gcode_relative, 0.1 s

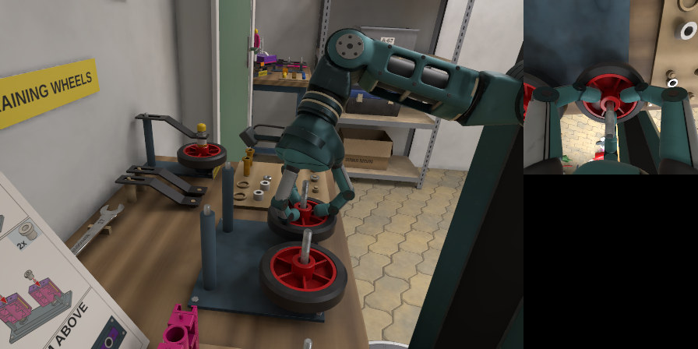R 322 -145 42, 0 0 -100, -93 -36 0, 33, tips 0 -25 136, 21 12 136, -21 12 136. Base. Camera 615 218 329, -46 -78 -43, -87 49 4

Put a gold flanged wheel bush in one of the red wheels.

G91 G1 X0.0 Y0.3 Z6.1 A0.0 B0.0 C0.0 S33.4
M100 (index) 1.7 0.3 0.1
